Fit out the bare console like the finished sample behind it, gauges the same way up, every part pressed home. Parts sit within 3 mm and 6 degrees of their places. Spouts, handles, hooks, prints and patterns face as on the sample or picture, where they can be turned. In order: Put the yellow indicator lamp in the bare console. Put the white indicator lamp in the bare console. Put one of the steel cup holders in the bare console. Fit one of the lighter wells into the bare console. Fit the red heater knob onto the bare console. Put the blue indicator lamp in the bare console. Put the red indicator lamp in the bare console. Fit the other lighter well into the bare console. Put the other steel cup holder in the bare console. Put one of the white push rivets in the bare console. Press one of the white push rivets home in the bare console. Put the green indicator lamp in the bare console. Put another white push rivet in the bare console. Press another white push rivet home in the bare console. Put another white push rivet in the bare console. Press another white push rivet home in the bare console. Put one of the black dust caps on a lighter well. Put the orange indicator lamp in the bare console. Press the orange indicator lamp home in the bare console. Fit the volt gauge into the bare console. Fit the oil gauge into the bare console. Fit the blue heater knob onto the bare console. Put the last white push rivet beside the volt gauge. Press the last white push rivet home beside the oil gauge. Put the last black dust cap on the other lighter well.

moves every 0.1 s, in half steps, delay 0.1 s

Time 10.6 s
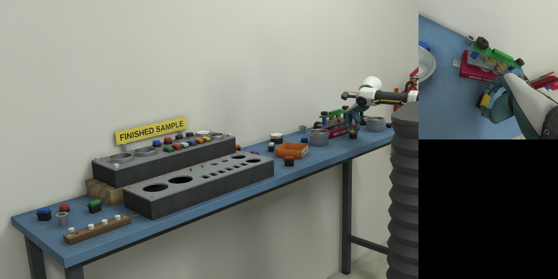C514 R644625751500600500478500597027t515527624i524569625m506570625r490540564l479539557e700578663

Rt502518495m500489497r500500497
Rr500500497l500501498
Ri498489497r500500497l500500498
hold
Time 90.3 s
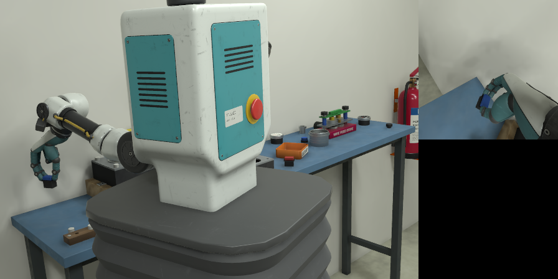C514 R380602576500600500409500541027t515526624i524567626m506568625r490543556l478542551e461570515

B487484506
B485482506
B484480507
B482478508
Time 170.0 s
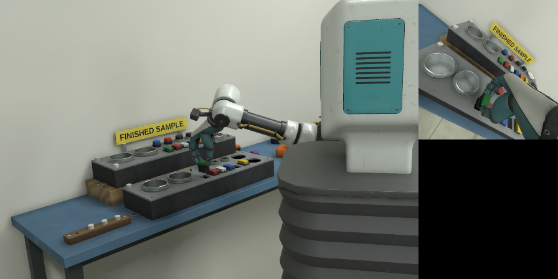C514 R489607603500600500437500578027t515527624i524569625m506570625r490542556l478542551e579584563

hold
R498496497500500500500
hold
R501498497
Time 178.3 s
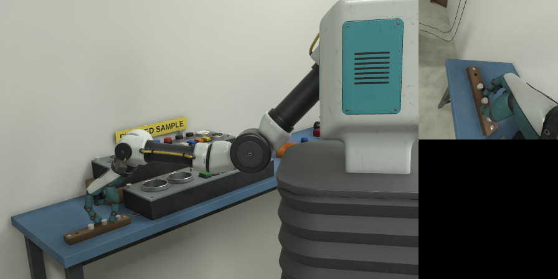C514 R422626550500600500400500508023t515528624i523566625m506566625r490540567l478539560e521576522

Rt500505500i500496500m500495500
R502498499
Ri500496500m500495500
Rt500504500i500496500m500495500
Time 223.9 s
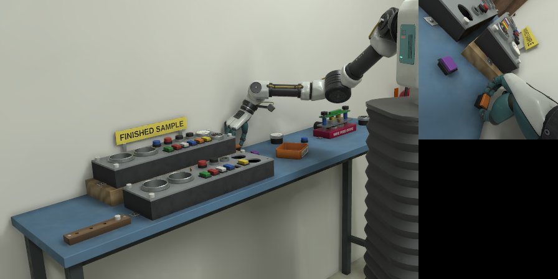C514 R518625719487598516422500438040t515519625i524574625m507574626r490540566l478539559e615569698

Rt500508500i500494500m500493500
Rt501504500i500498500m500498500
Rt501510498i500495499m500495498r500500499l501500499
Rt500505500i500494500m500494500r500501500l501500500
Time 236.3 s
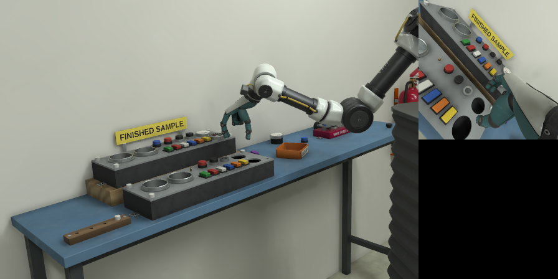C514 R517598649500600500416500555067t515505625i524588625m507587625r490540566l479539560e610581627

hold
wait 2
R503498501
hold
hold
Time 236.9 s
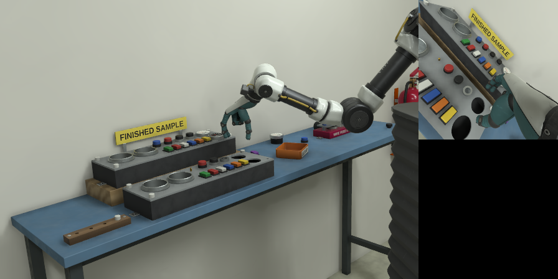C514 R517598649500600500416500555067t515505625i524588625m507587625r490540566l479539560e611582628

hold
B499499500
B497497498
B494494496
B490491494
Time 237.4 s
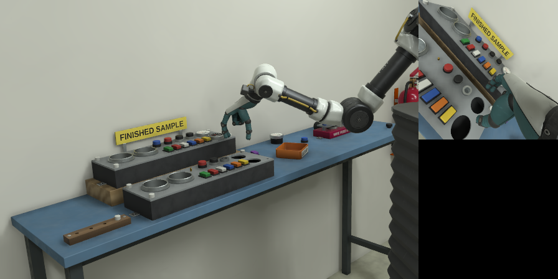C514 R518598650500600500417500555067t515505625i524588625m507587625r490540566l479539560e612582630

B487487492
R506496501 B484484490
B481482488
B478479487
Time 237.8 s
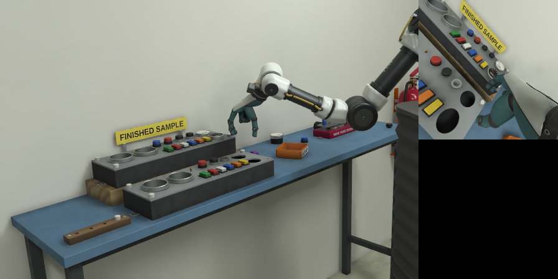C514 R526598661500600500418500558067t515505625i524588625m507587625r490540566l479539560e620582639

B476476485
B474474484
B471473482
B469471481
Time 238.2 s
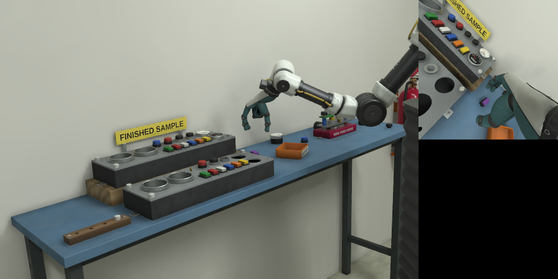C514 R540598679500600500421500561067t515505625i524588625m507587625r490540566l479539560e634582653

B467469480
B466467479
B465467479
B465466478
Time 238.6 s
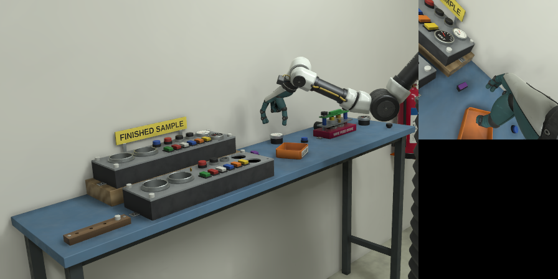C514 R560598702500600500425500566067t515505625i524588625m507587625r490540566l479539560e653582670

B465466478
B465467478
B464467479
B465467479
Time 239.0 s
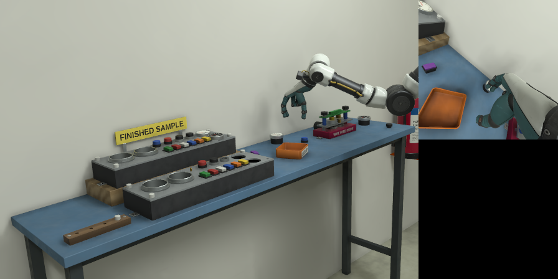C514 R583598725500600500430500571067t515505625i524588625m507587625r490540566l479539560e673582687

B467467479
B469469480
B469471481
B471473483
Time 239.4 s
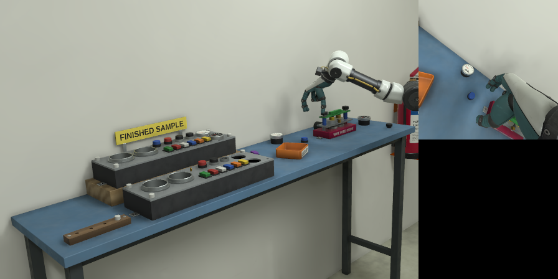C514 R606598746500600500434500575067t515505625i524588625m507587625r490540566l479539560e693582701

B474474484
B476477485
B479480487
B481482489
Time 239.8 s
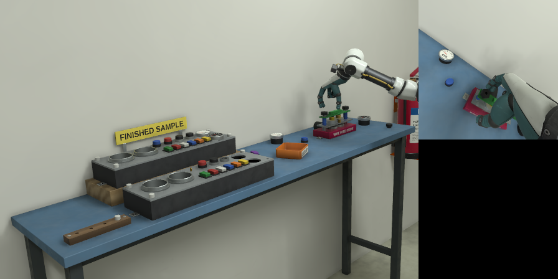C514 R625598760500600500438500578067t515505625i524588625m507587625r490540566l479539560e709582711

B485485490
B488488492
B491491494
R498498497 B494494497
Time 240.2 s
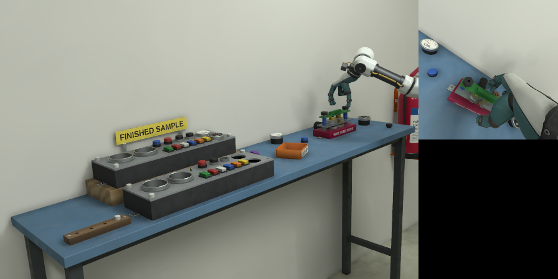C514 R636598768500600500440500580067t515505625i524588625m507587625r490540566l479539560e717582716

hold
hold
hold
hold
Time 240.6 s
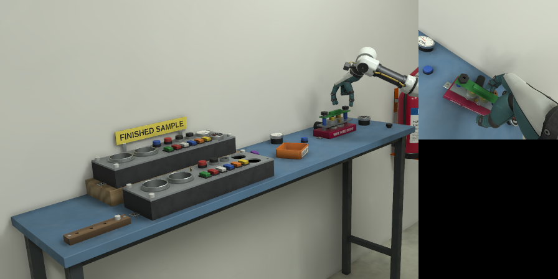C514 R637598769500600500440500580067t515505625i524588625m507587625r490540566l479539560e718582717

hold
hold
hold
hold
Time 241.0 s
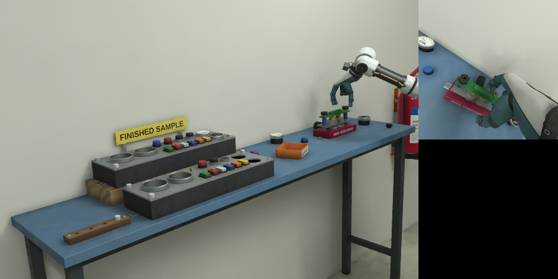C514 R637598769500600500440500580067t515505625i524588625m507587625r490540566l479539560e718582717

hold
R508486505500496500500
R518478517500490500500
R537484538500480500500
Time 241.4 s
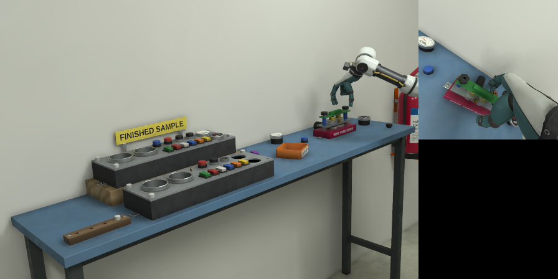C514 R638597770500600500439500579067t515505625i524588625m507587625r490540566l479539560e720581720

R553496556500470500500
R561504565500464500500
R562510567501464502500
R562514567501464502500
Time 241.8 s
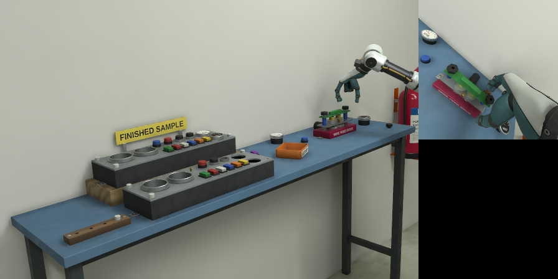C514 R650597783500600500422500563067t515505625i524588625m507587625r490540566l479539560e738580739

R561518565500464500500
R561522565498464501500
R558526565498464501500
R558534565500464500500
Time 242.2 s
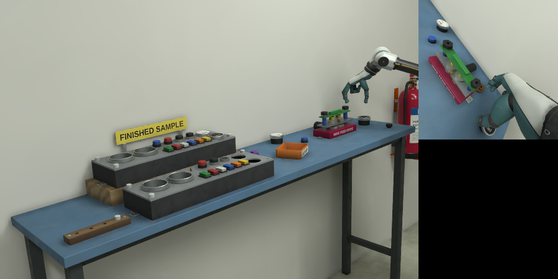C514 R663602799500600500408500539067t515505625i524588625m507587625r490540566l479539560e757568756

R556542561500466500500
R543548548498474501500
R530550531501482502500
R513538513
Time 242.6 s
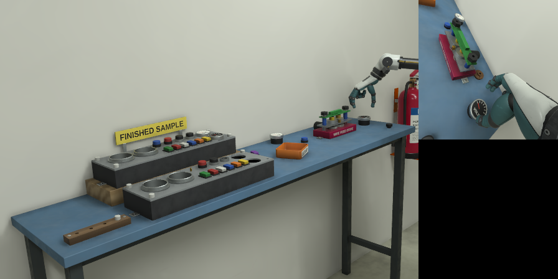C514 R674613811500600500401500517067t515505625i524588625m507587625r490540566l479539560e762563760

R506524501500496500500
R501510497
hold
R501496497
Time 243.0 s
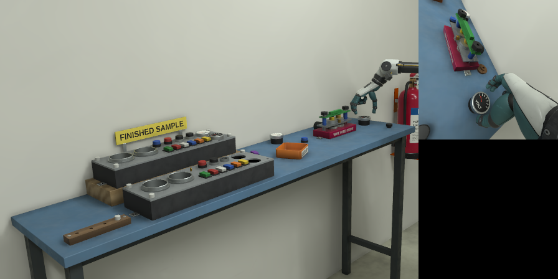C514 R675618812500600500401500514067t515505625i524588625m507587625r490540566l479539560e760564760

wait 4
R500494496
hold
hold
hold
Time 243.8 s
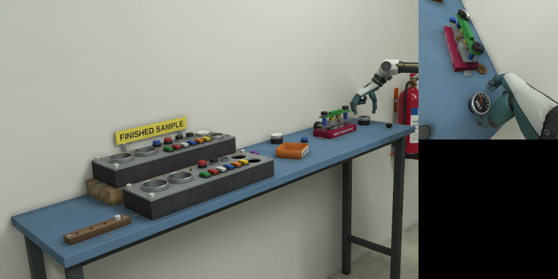C514 R675618812500600500401500514067t515505625i524588625m507587625r490540566l479539560e761564760

R501504497
R499512498
R499518498
R502520499
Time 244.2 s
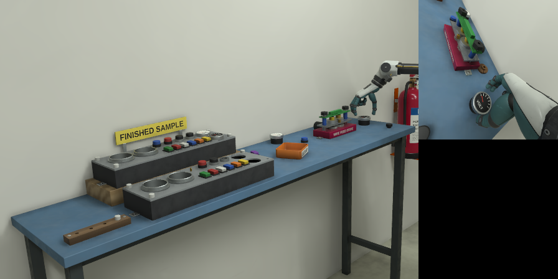C514 R674620813500600500401500514067t515505625i524588625m507587625r490540566l479539560e759565759

R501518497
R501512497
hold
hold
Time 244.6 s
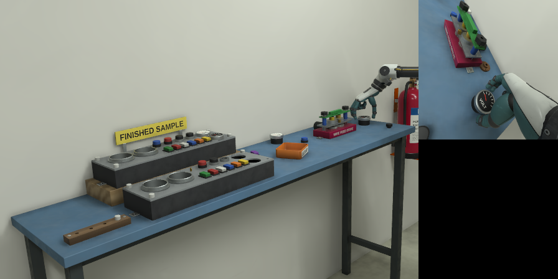C514 R674624813500600500401500514067t515505625i524588625m507587625r490540566l479539560e758566758

Rt500506500i500494500m500494500
Rt500512500i500488500m500488500
R501498497i500488500m500488500
Rt500509500i500495500m500495500
Rt500502500i500499500m499499500
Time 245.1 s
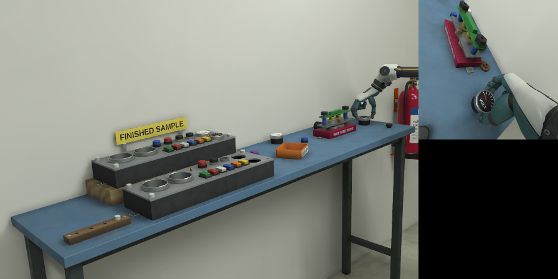C514 R674624813500600500401500514051t515512625i524579626m507579626r490540566l479539560e758567757

Rt500511499i499496500m499496499r500500498l500500498
Rt501519497i499491499m499491498r500500497
Rt501522496i499489498m500490497l501500497
Rt501523496i499487498m500488497r500500497
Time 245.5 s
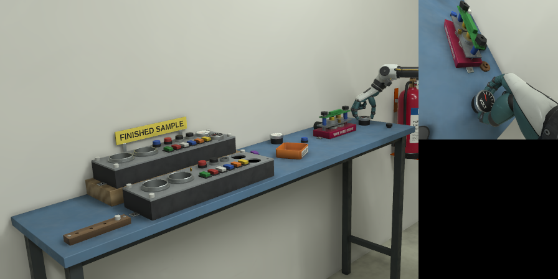C514 R674624813500600500401500514049t515514624i524578625m506579625r490540563l479539557e758567758

Rm500487497r500500497l501501498
Rl501500498
Rm500488497r500500497l500500498
hold
R501494497t502523496r500501497l500500498
R501482497
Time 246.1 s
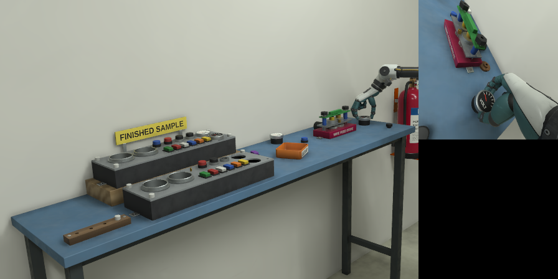C514 R674624813500600500401500514049t515514625i524578625m506578625r490540560l479540554e758567758

R500464496r500501498l500501498
R497436492500502500500
R494414487
R487406480500504500500r500501499l500501499
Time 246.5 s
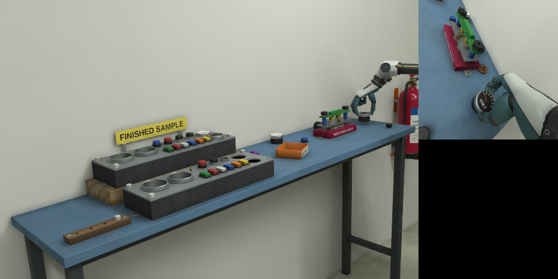C514 R674614812500600500401500515049t515514625i524578625m506578625r490541557l478541552e762562761

R480416473500506500500
R471430462500508500500
R461440451500510500500r499501499
R453454442500512500500
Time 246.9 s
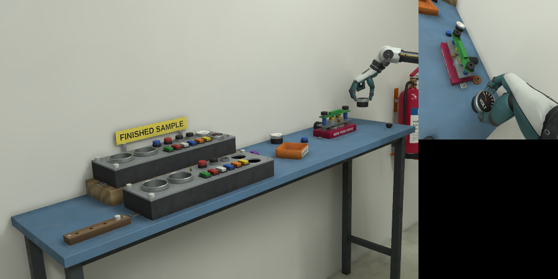C514 R669598805500600500402500520049t515514625i524578625m506578625r490542557l478541551e761560762

R446466435500514500500
R439480425500514500500
R435488418500516500500
R431494416500518500500
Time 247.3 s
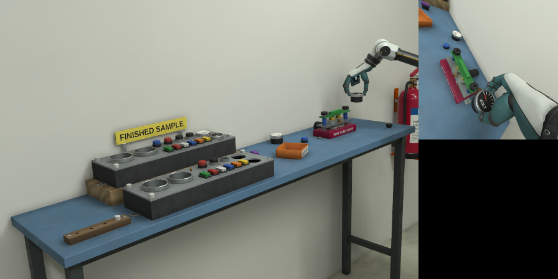C514 R656592790500600500405500530049t515514625i524578625m506578625r490542556l478542551e746572751

R432496418500516500500
R435496418502516499500
R435496418502518499500
R434496416500518500500
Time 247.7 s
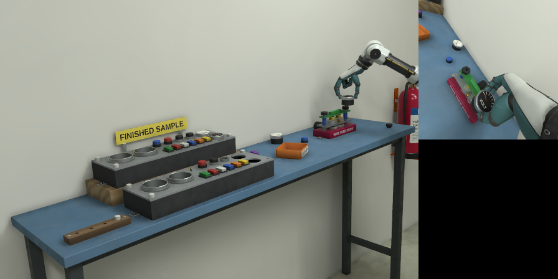C514 R641592772500600500410500543049t515514625i524578625m506578625r490542556l478542551e725580729

R436496420500516500500
R435498418500516500500
R434500416502518499500
R435506418503518501500
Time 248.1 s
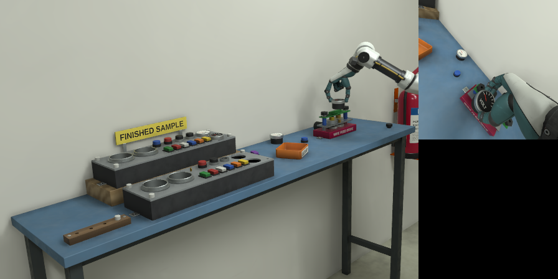C514 R627592755500600499416501554049t515514625i524578625m506578625r490542556l478542551e710578708

R438512423501516502500
R452522436500512500500
R466528455500508500500
R482526476501506502500
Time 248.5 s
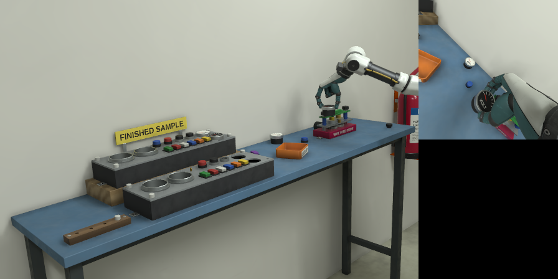C514 R614597739501600500422501563049t515514625i524578625m506578625r490542556l478542551e703574696

R493518490
R501508494
R502500496
hold
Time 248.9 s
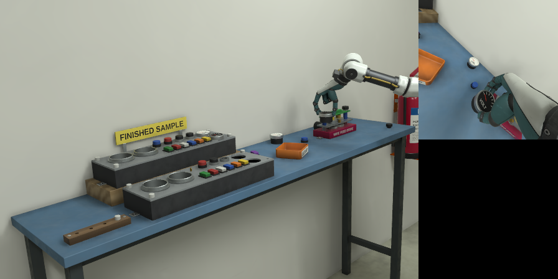C514 R612601737500600500424500565049t515514625i524578625m506578625r490542556l478542551e703574695

hold
B502501501
B507505506
B513511512
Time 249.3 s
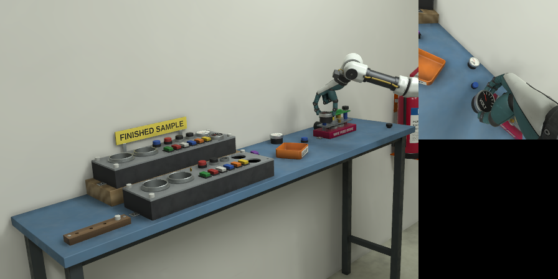C514 R611601736500600500423500564049t515514625i524578625m506578625r490542556l478542551e701574694

B520518518
B527523523
B533528528
B536531531
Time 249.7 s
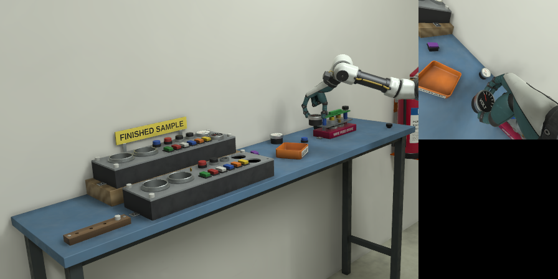C514 R592601719500600500419500559049t515514625i524578625m506578625r490542556l478542551e685574683

B540534535
R503496501 B542536537
B543538538
B543538538
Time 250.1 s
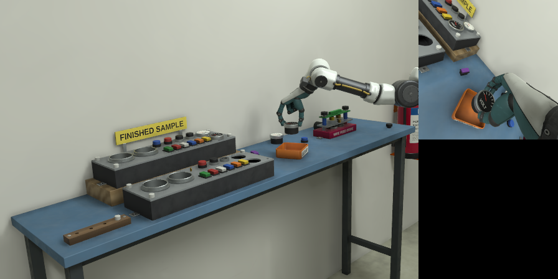C514 R563601690500600500413500549049t515514625i524578625m506578625r490542556l478542551e660574665

B541536537
B540534535
B535530531
B531526528
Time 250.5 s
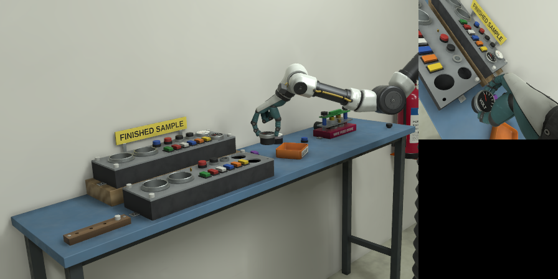C514 R539601658500600500408500540049t515514625i524578625m506578625r490542556l478542551e639575644

B526522523
B520517517
B513511512
B506505506
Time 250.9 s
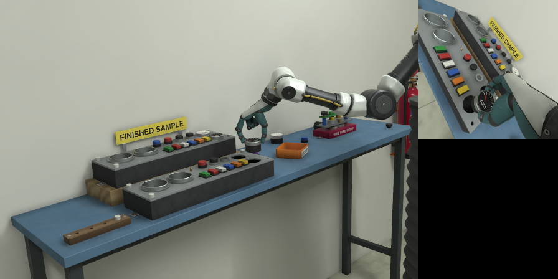C514 R528601641500600500406500534049t515514625i524578625m506578625r490542556l478542551e629575632

hold
hold
hold
hold
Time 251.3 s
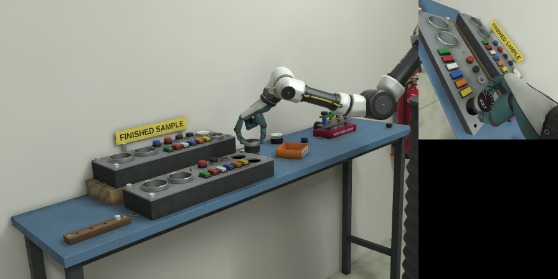C514 R529601641500600500406500534049t515514625i524578625m506578625r490542556l478542551e628575632

hold
hold
hold
hold
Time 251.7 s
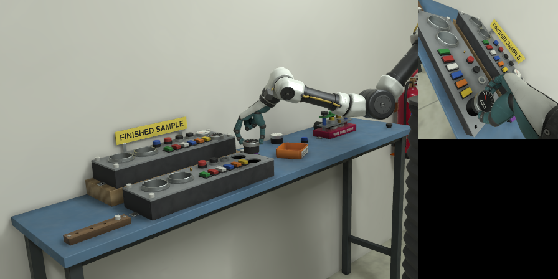C514 R528601640500600500406500534049t515514625i524578625m506578625r490542556l478542551e628574632

hold
R505510497
R506524494
R506526494
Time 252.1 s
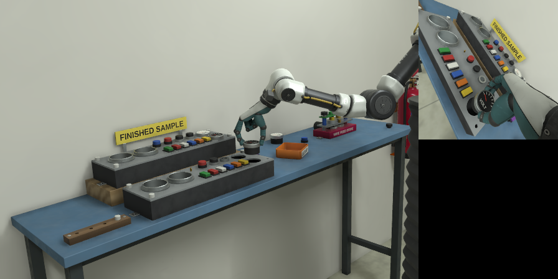C514 R528604640500600500406500534049t515514625i524578625m506578625r490542556l478542551e629575632

R504520495
R503512498
hold
hold
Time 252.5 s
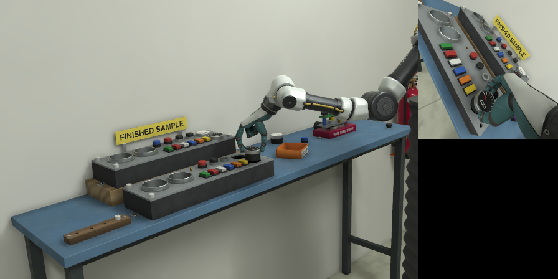C514 R529607640500600500406500534049t515514625i524578625m506578625r490542556l478542551e630576632

hold
R502498499500498500500
R502504499
R502508499
R503512498
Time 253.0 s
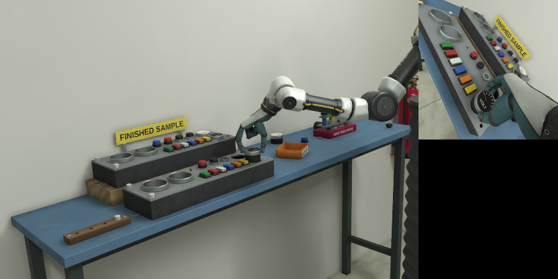C514 R529609640500600500406500533049t515514625i524578625m506578625r490542556l478542551e630576632

R503516498
R503520498i498487498m501489498r500501500
R502516499
R502510499
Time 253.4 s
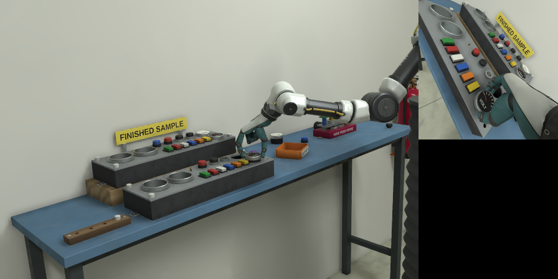C514 R529613640500600500406500533049t515514625i524578625m507578625r490543556l478542551e631577632

R502504499
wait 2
Rt501517497i498491498m500491498
Rt500506500i499497500m500497500
R503498498t500499500i500501500m500501500
Rt500497500i500503500m500503500
